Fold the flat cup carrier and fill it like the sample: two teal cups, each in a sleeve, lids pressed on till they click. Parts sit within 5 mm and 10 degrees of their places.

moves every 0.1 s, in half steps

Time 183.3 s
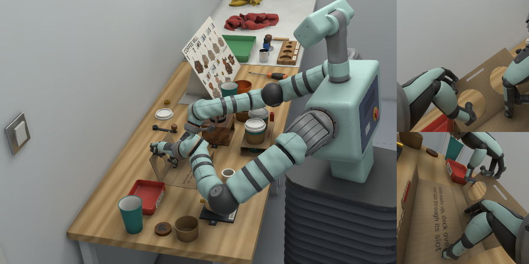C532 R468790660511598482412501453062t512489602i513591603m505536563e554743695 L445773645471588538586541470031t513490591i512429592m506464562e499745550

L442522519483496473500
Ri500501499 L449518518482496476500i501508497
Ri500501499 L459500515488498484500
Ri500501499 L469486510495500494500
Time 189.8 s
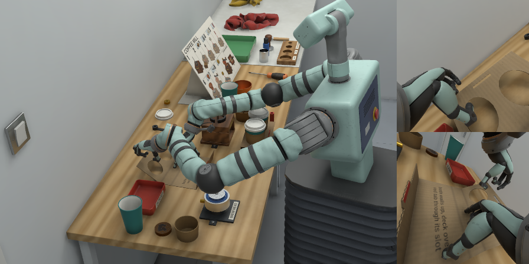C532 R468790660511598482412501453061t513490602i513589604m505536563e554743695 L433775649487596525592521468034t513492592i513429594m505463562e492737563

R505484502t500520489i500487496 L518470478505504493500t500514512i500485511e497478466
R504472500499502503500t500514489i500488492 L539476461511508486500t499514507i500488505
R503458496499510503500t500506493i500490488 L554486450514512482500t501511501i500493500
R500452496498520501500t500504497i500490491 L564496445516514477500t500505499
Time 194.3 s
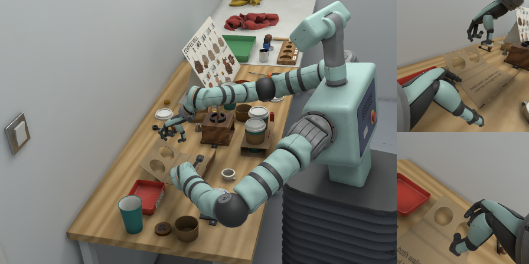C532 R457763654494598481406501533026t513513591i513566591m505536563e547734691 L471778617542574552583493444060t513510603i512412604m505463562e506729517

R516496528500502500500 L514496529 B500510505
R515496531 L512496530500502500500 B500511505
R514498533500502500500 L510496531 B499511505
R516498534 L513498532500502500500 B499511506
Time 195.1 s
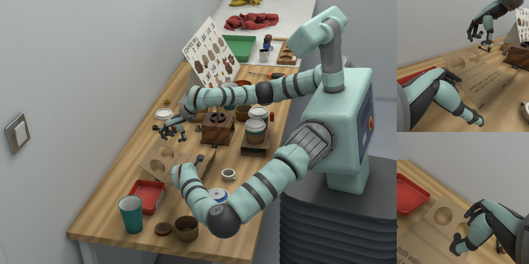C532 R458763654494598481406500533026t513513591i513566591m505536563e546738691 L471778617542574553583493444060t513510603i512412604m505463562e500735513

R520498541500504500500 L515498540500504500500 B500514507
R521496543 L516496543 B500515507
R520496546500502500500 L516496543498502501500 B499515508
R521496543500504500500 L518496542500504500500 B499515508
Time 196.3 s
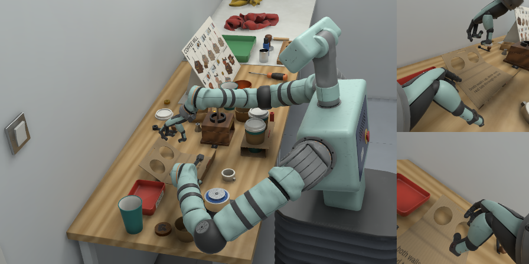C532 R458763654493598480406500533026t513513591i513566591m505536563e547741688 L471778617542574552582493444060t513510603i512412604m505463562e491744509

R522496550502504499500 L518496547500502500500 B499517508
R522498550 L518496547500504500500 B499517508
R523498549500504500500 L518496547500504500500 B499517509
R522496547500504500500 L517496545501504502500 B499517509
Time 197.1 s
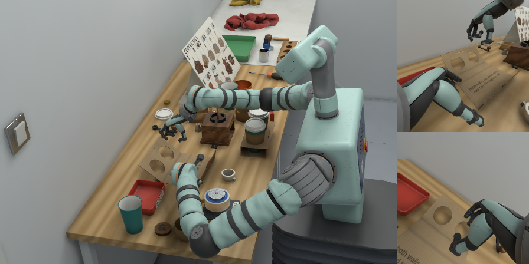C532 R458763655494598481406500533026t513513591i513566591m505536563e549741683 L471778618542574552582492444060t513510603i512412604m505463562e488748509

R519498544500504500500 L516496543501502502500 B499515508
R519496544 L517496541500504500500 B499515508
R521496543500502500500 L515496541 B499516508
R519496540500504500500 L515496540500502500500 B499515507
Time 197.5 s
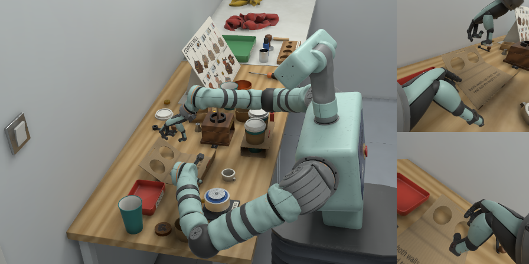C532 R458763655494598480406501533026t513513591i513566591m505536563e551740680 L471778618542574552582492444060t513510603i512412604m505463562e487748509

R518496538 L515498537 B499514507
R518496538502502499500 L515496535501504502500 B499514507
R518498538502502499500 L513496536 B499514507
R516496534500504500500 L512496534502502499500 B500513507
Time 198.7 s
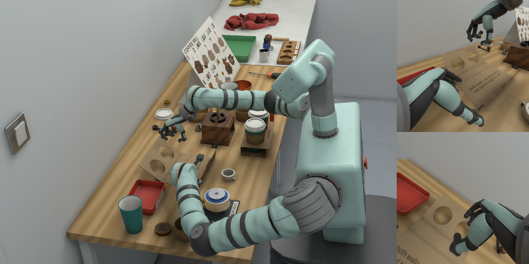C532 R458763655494598480406501533026t513513591i513566591m505536563e554737671 L471778618542574552582493444060t513510603i512412604m505463562e488747509

R513496518 L509496518 B500507504
R510496517501502502500 L508496516500502500500 B500506503
R507498514 L506498513 B500506502
R508496512500502500500 L506496513 B500505502
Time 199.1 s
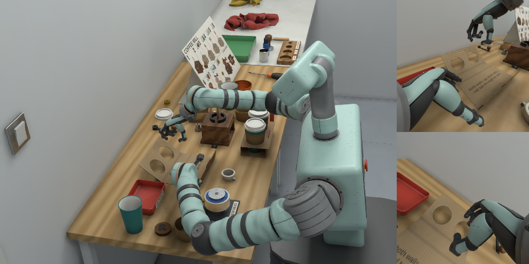C532 R458763655493598481406500533026t513513591i513566591m505536563e555736669 L471778618542574552582492444060t513510603i512412604m505463562e489746509

R506496508 L506496508 B500504502
R505496506 L504496505 B499504502
R505496506 L504496505
L504496503 B500502501
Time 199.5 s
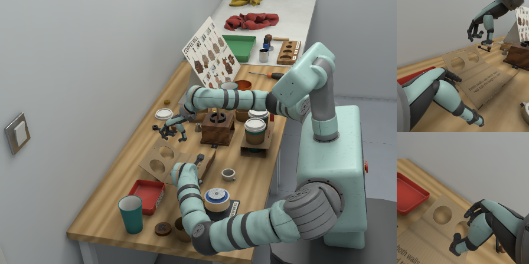C532 R458763655494598481406500533026t513513591i513566591m505536563e555736668 L471778618542574552583493444060t513510603i512412604m505463562e489746509

R503496501 L504496503
R502498499
hold
hold
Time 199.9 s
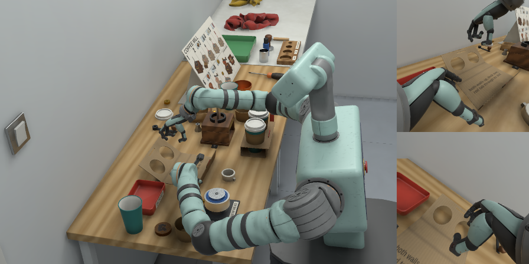C532 R458763655494598481406501533026t513513591i513566591m505536563e555736668 L471778618542574552583492444060t513510603i512412604m505463562e489746509

hold
hold
hold
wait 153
R483500493t500501500i500499500 L508508503
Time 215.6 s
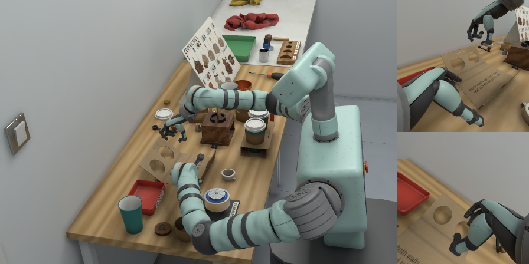C532 R458763655494598481406500533026t513513591i513566591m505536563e555736668 L471778618542574552583493444060t513510603i512412604m505463562e489746509

R462506490t500502500 L512520507
R440514486t501507499i501493498m500500499 L514530511
R425522483t500501500i500498500 L514534511
R422530480t501503499i501496499 L509530505
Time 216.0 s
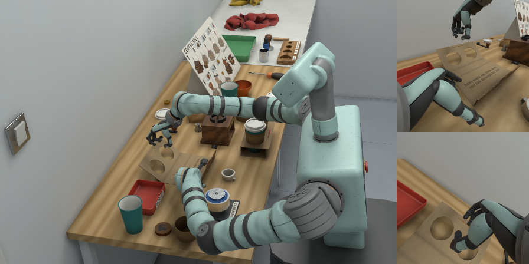C532 R443768652494598480406501533020t513516590i514562591m505537562e543738661 L474786621542574552583492444060t513510603i512412604m505463562e492749512

R426536480501500502500t501512497i502489496m500500498 L506520499
R439540483t501501500i500500501m500500501 L504514498503500501500
R454542487t500505499i500496499m500500499 L501512497
R478534491t500494501i499506502m500500501 L504510498
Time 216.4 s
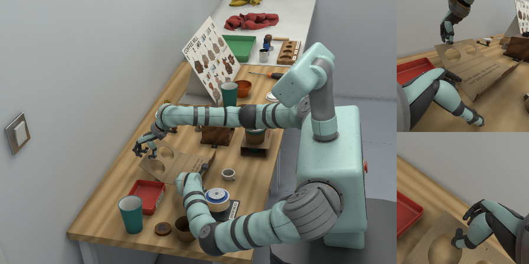C532 R431778649494598480406501533012t514522589i514557590m505536561e530740651 L474789621542574553583494444060t513510603i513412604m505463562e494751512

R496524495 L504510498
R501512497 L504510498
R502504499t500498501
hold
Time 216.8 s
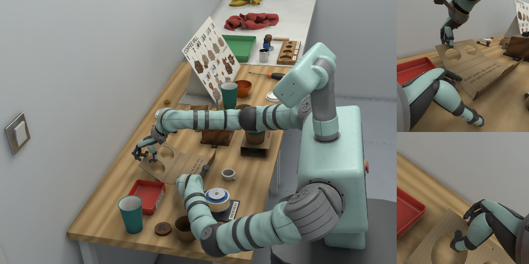C532 R431780649494598481406500533019t514517590i514561591m505536562e530741650 L474790620541574554583495444061t513510603i515411604m505463562e495751512

Li497500500
hold
Li496500499
R500498500
R497498499 Li495501500
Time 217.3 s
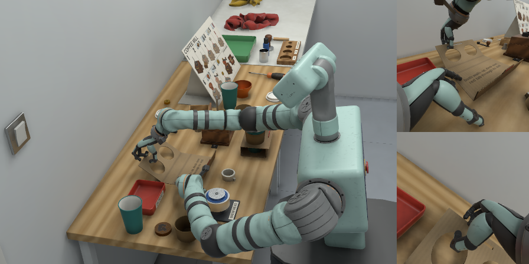C532 R431781649493598481406500533019t514517591i514561591m505536562e530741650 L474790621540574554583496444061t513510603i515410603m505463562e495751512

hold
Li494502500
Li494502500
hold
R504498498t500505500i500496501 Li494503500
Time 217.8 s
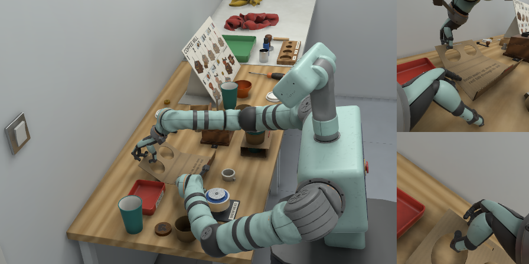C532 R431781649493598481406500533019t514517591i514561591m505536562e529741649 L474790621540574554583496444061t513510603i514410604m505463562e495751512

R508500498 Li494503500
R515494499i501495501
R522484496t501503500i501495500 Li493504500
R530474492i501494500
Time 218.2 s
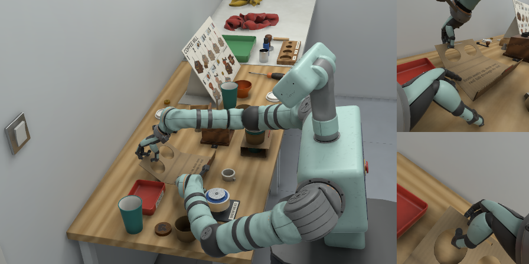C532 R433779648493598481406500533012t514522591i515557592m505536562e532742652 L474790621540574554583496444061t513510603i514410603m505463562e495751512

R532468489i500500499
R536468487498500501500t500502500i500500499
R538470486t500503500 Li493505500
R538474486t500503500
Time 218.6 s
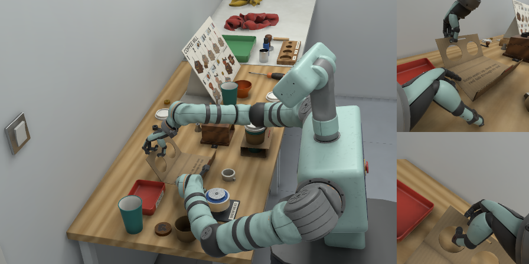C532 R442772645492598481406499533010t515525591i514558592m505536562e539742657 L474790621540574554583496444061t513510603i513410603m505463562e495751512

R538480486t500503499
R532486489 Li494506501
R525490492t500502500 Li494507501
R515494495 Li494509501
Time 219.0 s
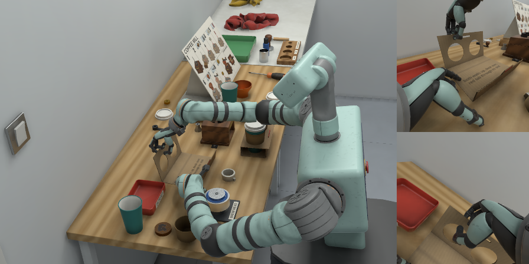C532 R448769644492598480406499533007t515527590i514558592m505536562e544741661 L474790621540574554583496444061t513510603i513410603m505463562e495751512

R507498497 Li494511502
Rt500501500 Li494512502
Rt500497499 Li495514503
Rt500500499i501495498m500500499 Li495516503
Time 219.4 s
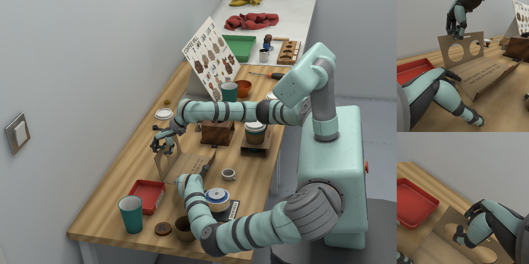C532 R449769643493598480406500533007t515528591i514558592m505536561e545741661 L474790621540574554583496444061t513510603i513411603m505463562e495751512

Rt500503497i501492496m500500497 L503508496
Rt500505497i501491496
Rt501505498i501493497m500500497
Ri501495498m500500497
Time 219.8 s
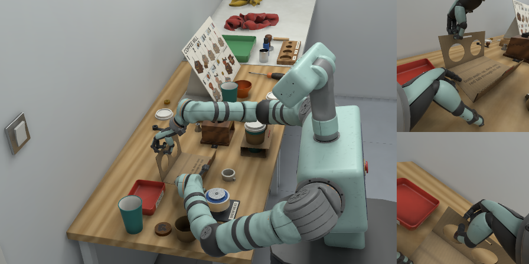C532 R449769643493598480406500533000t515532588i515551590m505536557e545741661 L474789621540574554583496444060t513510603i513412604m505463562e495751512

Ri501496499
Rt500502500i500496499m500500498
Rt500503500i501496499m500501498
Rt500503499i501496499
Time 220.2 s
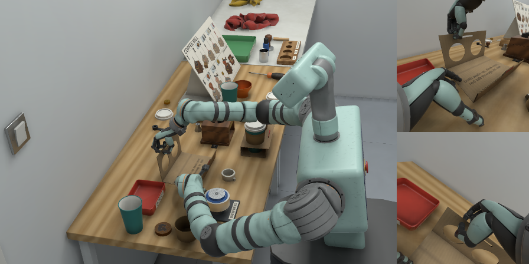C532 R449769643493598480406500533000t516534588i516547589m505537554e545741661 L474789621540574554583496444060t513510603i513412604m505463562e495751512

Rt500504499i501496499
Ri500496499m500501499
Rt500504499
Ri500496499 Li494515502
Ri501495499
Ri501495498
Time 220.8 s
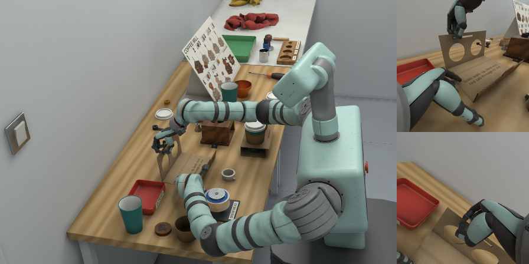C532 R449769643493598480406500533000t515535589i516546590m505538553e545741661 L474789621540574554583496444060t513510603i513412604m505463562e495751512

Rt500505498i501495498
Ri501495498
hold
Ri501494497
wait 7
Li495515502
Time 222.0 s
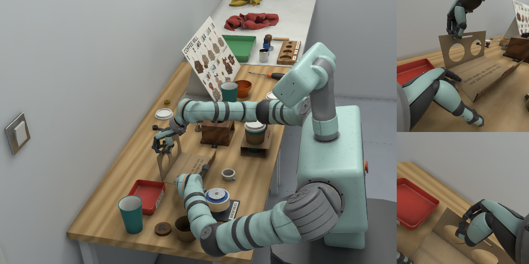C532 R449769643493598480406500533000t515535589i516546590m505538553e545741661 L474789621540574554583496444060t513510603i513412604m505463562e495751512

hold
hold
Li495513502
hold
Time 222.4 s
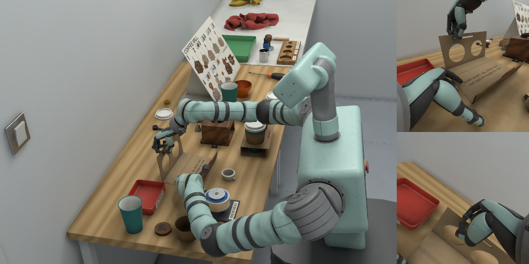C532 R449769643493598480406500533000t515535589i516546590m505538553e545741661 L474789621540574555583496444058t513510603i513417605m505463562e495751512

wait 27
Rt502505498
hold
hold
Li496508500
hold
Li496508501
hold
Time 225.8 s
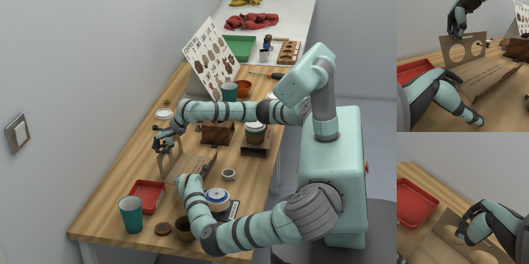C532 R449769643493598480406500533000t516535589i516546590m505538553e545741661 L474789621540574555583496444057t513511603i513418605m505463562e495751512

hold
hold
R499498498
hold
Li495508500
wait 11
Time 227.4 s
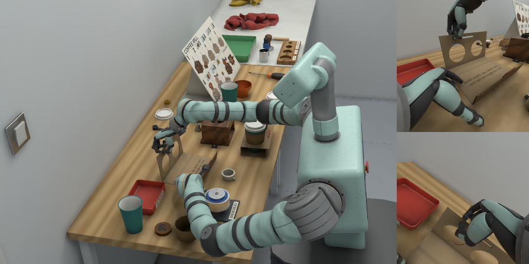C532 R449769643493598480406500533000t516535589i516546590m505538553e545741661 L474789621540574555583496444057t513511603i513418605m505463562e495751512

R506496495502500504500
R516492492504500509500
R530488488506500517500
R541486483509502523500
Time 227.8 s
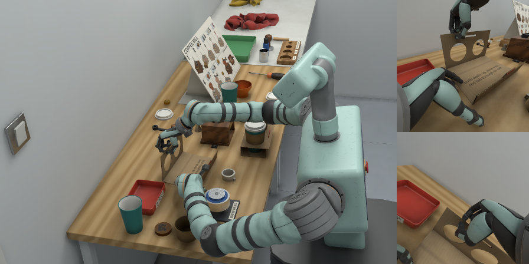C532 R453768642483597484406490533000t516535589i516546590m505538553e550743663 L474789621540573555583496444057t513511603i513418605m505463562e495751512

R550488480511502528500
R555490480509500529500t501506497i501494497
R555496480509498529500
R555504480508500527500
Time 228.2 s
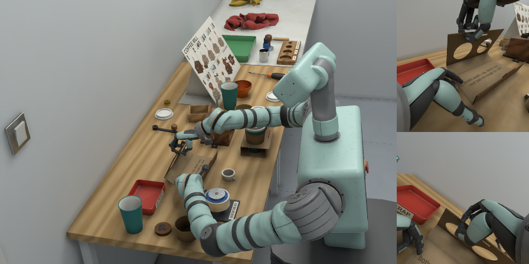C532 R463766638465593491410469532000t516535590i517546591m505538552e566748665 L474789621540573555583496444057t513511603i513418605m505463562e495751512

R552512479508500527500
R551518482510500526500 Li494508501
R549524483509500524500
R546528485507500523500
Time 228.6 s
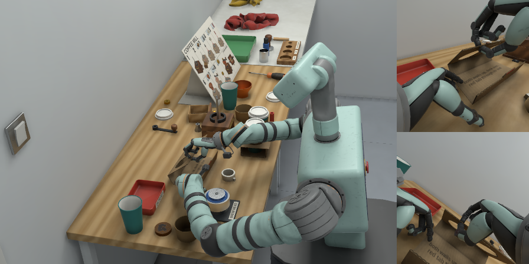C532 R475770634445583498420447528000t516534591i517547591m505538552e582758659 L474789621540573555583496444057t513511603i513418606m505463562e495751512

R542530486507500519500
R539528488506500517500
R533528491504500513500 Li494508500
R531526490504502509500e545520465
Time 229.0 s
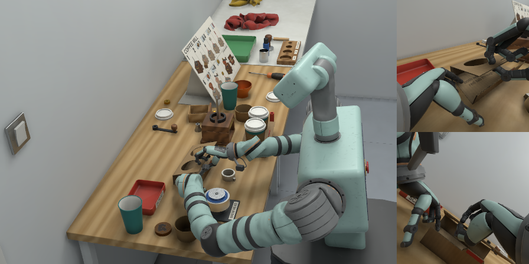C532 R482776631435576501427437526000t516533592i517547591m505538552e596765650 L474789621540573555583496444057t513511603i513418606m505463562e495751512

R525520492503502507500t501509494 Li494507500
R518516496503500505500
R508510498
hold
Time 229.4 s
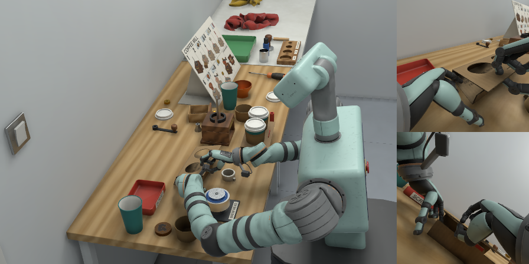C532 R485778629432573503430433525000t516533592i517547591m505538552e602768645 L474789621540573554583496444058t513511603i513418606m505463562e495751512

R501502502
Li494508500
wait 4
Li494509501
hold
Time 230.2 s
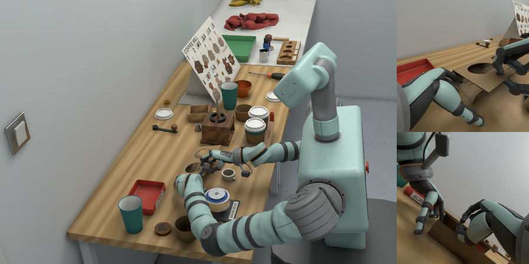C532 R486778629432573502430433525000t516533592i517547591m505538552e602768645 L474789621540573554583496444057t513511603i513418606m505463562e495751512

hold
Rt501510493i500494498
hold
Li494508500
hold
hold
Li494508500
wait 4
Li494509500
hold
Li494509501
hold
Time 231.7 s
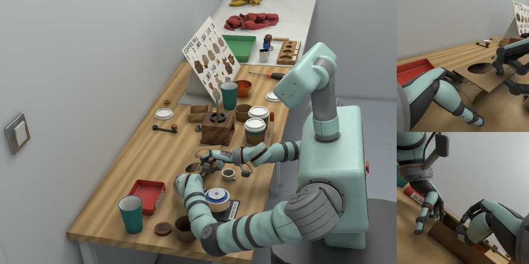C532 R486778629432573502430433525000t516533592i516547591m505538552e602768645 L474789621540573554583496444058t513511603i513418605m505463562e495751512

Rt501511492i500495499
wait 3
Li494508500
hold
hold
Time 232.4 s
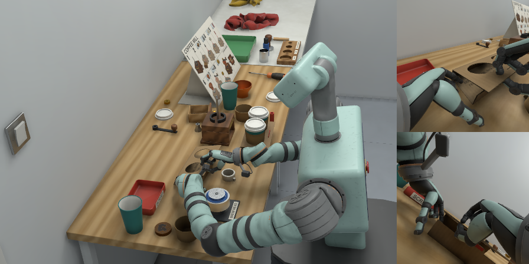C532 R486778629432573503430433525000t515533592i516547591m505538552e602768645 L474789621540573554583496444057t513511603i513418606m505463562e495751512

hold
hold
hold
hold
hold
Li494508500
Li494509500
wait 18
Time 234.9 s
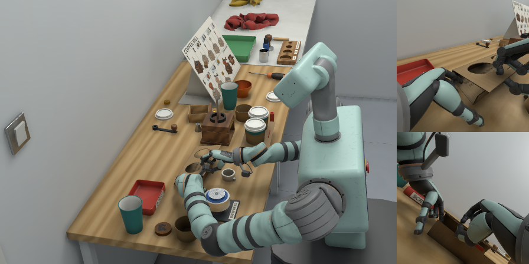C532 R486778630432573503430433525000t515533592i515547591m505538552e602768645 L474789621540573554583496444057t513511603i513419605m505463562e495751512

hold
hold
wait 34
R496508502
R496514502
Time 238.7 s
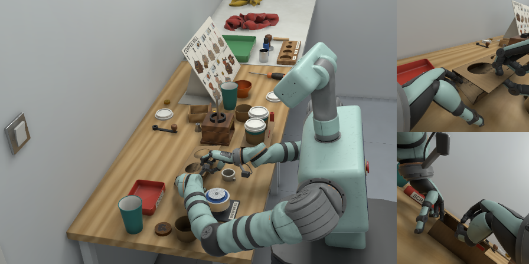C532 R486779630432573503430433525000t515533592i516547591m505538552e602768645 L474789621540573554583496444057t513511603i513419605m505463562e495751513

R496518502
R498520501
R498516501
R496510502
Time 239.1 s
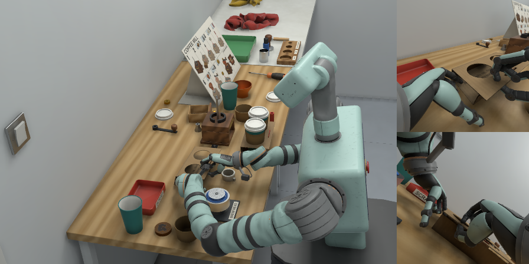C532 R485782630432573503430433525000t515531592i516547590m505538552e603769643 L474789621540573554583496444057t513511603i513419605m505463562e495751513

R491504504
R485500505
R485500505 Li494508501
R487500506
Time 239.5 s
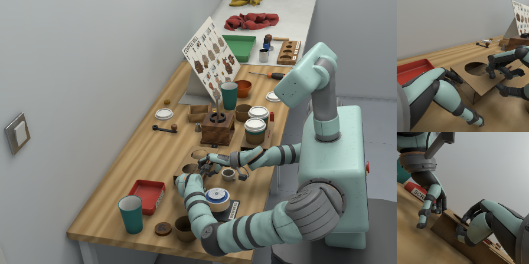C532 R483782631432573503430433525000t515531592i516547590m505538552e600770643 L474789621540573554583496444057t513511603i513419605m505463562e495751513

R493500503
hold
hold
Li495507500
hold
Li494506500
hold
hold
Li494506500
Li494505500
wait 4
Li494504499
hold
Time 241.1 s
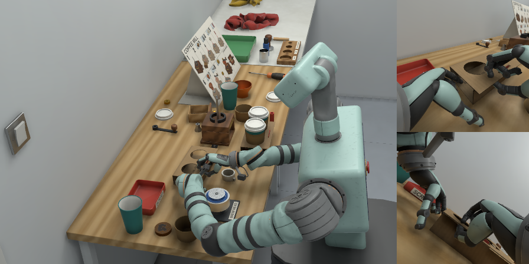C532 R482782631432573503430433525000t515531592i516547590m505538552e600770643 L474789621540573554583496444057t513511603i513419606m505463562e495751512

hold
hold
Li494505500
Li494506500
Rt501512491i500496501
Li495507501
Li495508501
hold
hold
hold
hold
hold
hold
hold
hold
hold
hold
hold
hold
hold
hold
hold
hold
hold
hold
hold
Li494508500
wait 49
R500502500
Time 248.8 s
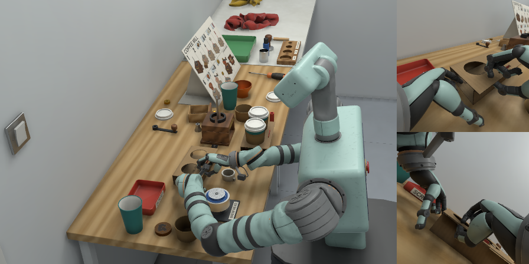C532 R482782631432573503430433525000t515531592i516547590m505538552e600770643 L474789621540573554583496444057t513511603i513419605m505463562e495751513

R500506500
R500510500
R500512500
R500512500
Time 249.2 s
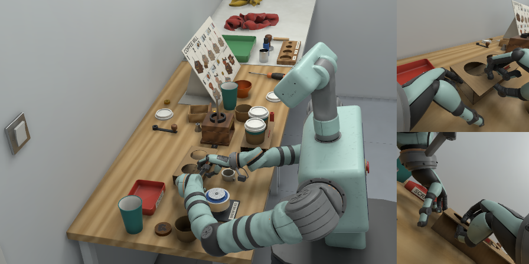C532 R483783631432573503430433525000t514531592i516547590m505538552e600770642 L474789621540573554583496444057t513511603i513419605m505463562e495751513

hold
hold
hold
hold
hold
Li495508501
hold
hold
hold
hold
hold
hold
hold
Li495507500
Li494507500
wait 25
Li495508500
hold
hold
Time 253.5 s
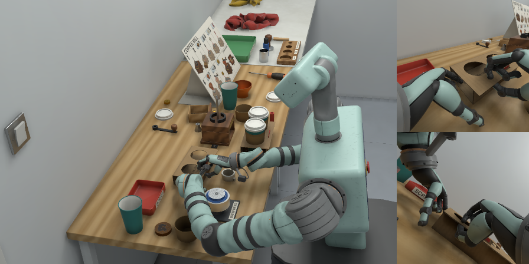C532 R483784631431573503430433525000t514532592i516549590m505538552e600770642 L474789621540573554583496444057t513511603i513419605m505463562e495751513

hold
Li494508501
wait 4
Li494507500
hold
Li494506500
hold
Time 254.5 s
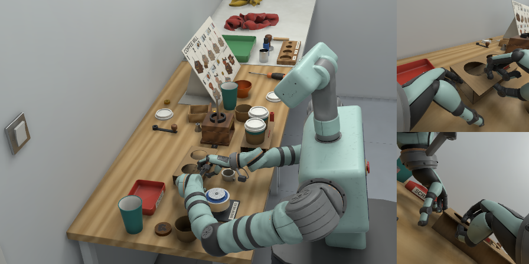C532 R483784631432573503430433525000t514532592i516549590m505538552e600770642 L475789621540573554583496444057t513511603i513418606m505463562e495751513

hold
Li494506500
hold
Li494505500
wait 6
Li494504499
hold
Rt502510493
R498508501t501505497i500497500 Li494505500
R500506500t500499500i500499500
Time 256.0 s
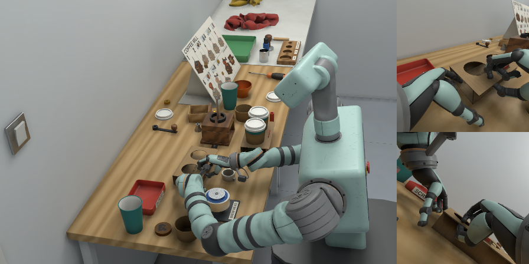C532 R483784631432573503430433525000t515532592i516549590m505538552e600770642 L475789621541573554583496444058t513511603i513418605m505463562e495751513

R500502500i500501500 Li494506500
R500500500t500498500i500502501 Li494507500
R500498500498500501500t500498499
Rt500496500i499504501 Li494508501
